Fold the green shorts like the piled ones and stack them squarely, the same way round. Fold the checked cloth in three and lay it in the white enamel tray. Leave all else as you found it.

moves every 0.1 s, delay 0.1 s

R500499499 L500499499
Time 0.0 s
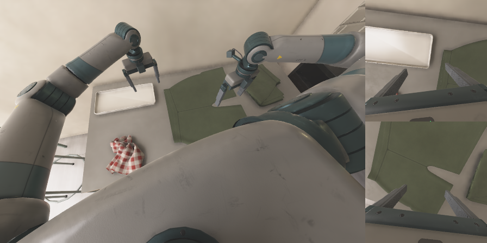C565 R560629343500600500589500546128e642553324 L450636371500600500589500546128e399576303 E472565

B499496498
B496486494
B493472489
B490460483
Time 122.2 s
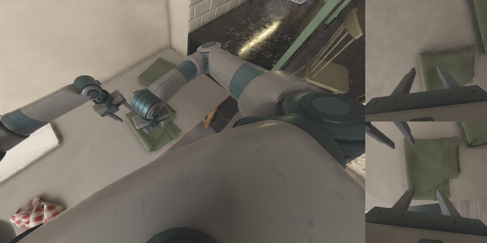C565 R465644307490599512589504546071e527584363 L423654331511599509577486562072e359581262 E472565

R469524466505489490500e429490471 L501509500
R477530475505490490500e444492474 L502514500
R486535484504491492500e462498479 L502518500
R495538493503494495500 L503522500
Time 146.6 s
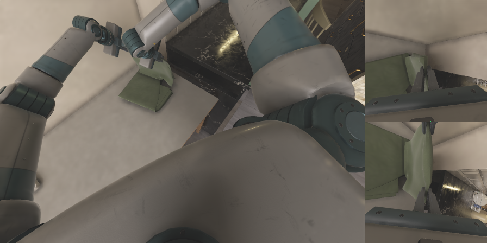C565 R472617401517573566540434563009e535527370 L429617420525574562531433567010e389573297 E472565

R489521474 L489521474499500499500
R490522474499500501500 L489522474499500500500
R490523475498500501500 L490523475498500500500
R490523475497500501500 L491523475498500501500
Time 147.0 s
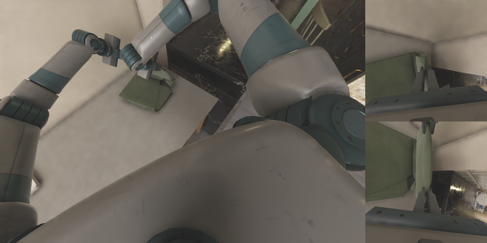C565 R468625393516574566540434564009e529533370 L425625412526575561531433568010e382578290 E472565

R490524476 L491523475497500501500
R490524476498499501500 L490523475497500501500
R490524476498499501500 L490524476497500501500
R491523476498499501500 L490524477498500501500
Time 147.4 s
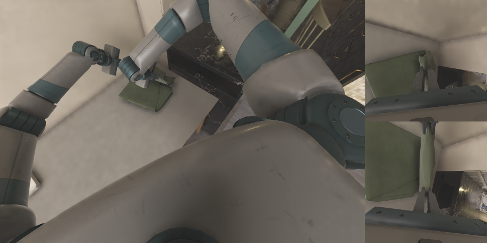C565 R464633385515576564541436566009e523539369 L422633404525577559532436570010e377582284 E472565

R492521479498500501500 L492521479498500501500
R493518482498500501500 L493518482e493506490
R495514486 L495513486
R496509490 L497509489
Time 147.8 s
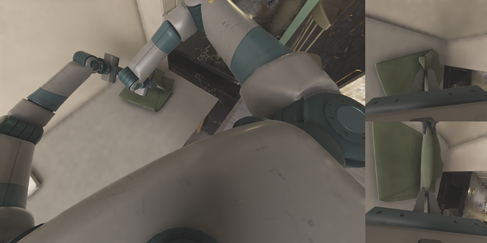C565 R462640379515577562541438567009e519545368 L419641398524578558532438571010e374586279 E472565

R498505493 L498505493499500500500
hold
hold
L501499499
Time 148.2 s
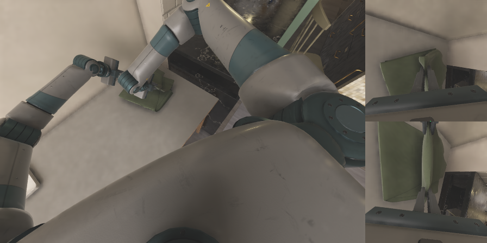C565 R461642376514578561541439568009e517547367 L418643396524579557532438572010e373586277 E472565

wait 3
R500501496500499500500 L499500495
R498503491 L497502491
R495506485499499501500 L495506485499500501500
R494508481 L493508482
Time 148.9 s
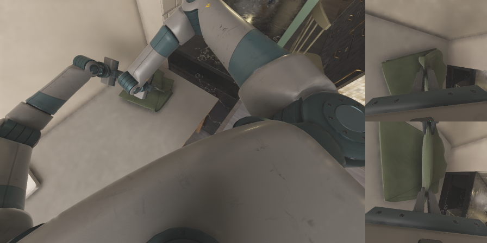C565 R460643376514578561541439568009e516547367 L418643394524579557533438572010e372587276 E472565

R493511479 L492511479
R493513479499500500500 L492513479499500501500
R493515480498500500500 L492515480
R494517481498499501500 L492516481498500501500
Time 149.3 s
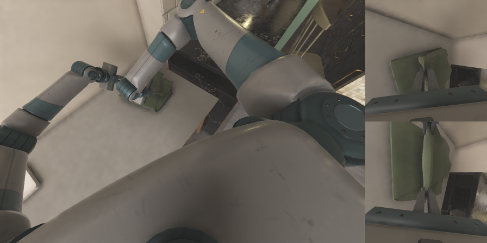C565 R458647369513578561541440569009e512551366 L415647388523580556533439572010e369589271 E472565

R494518482498499501500 L494517483
R495519484498499501500 L495518484498500501500
R496517486498500501500 L495518486498500501500
R497515489498500501500 L496515489
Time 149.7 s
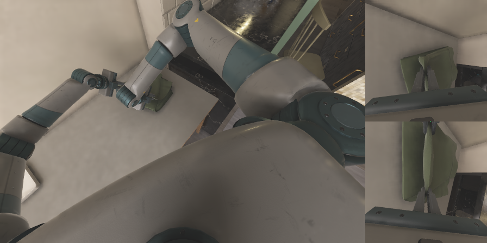C565 R456653364512580559541442570009e509556364 L413653383523581554534441573010e367591267 E472565

R498512491 L497512491
R499509494 L499509494499500501500
L499506496
hold
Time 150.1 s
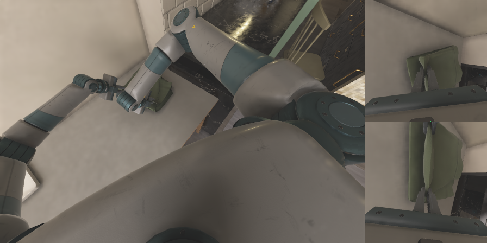C565 R454657361511581558541443571009e507559363 L411657380522581554534442574010e367593264 E472565

L500502498
R501500499
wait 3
R500497496 L499499496
R499495494499500500500 L499498493498500501500
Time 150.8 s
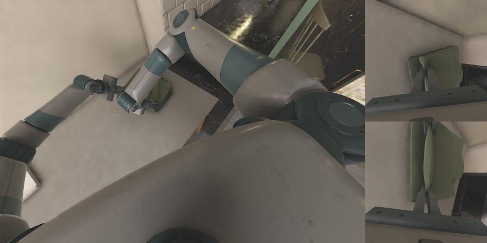C565 R454658361511581558541443571009e507560362 L411658380522581554534442574010e367594264 E472565

R499495494 L499498493
R500496496499500500517 L500499495498500501516
R502496500 L501497500
R503494503500500500523 L503495504500500500525
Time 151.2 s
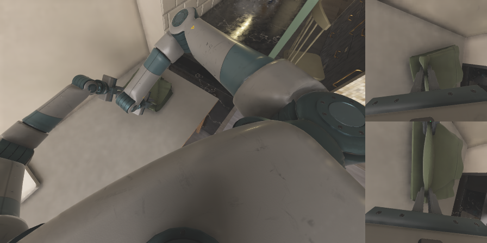C565 R454657359511581557541444572025e506559362 L411658378522582552534443575024e366593263 E472565

R504493507 L505492507
R504493508500500500503 L505493507
R503494505 L504494505
R502496501 L502496501e501495505
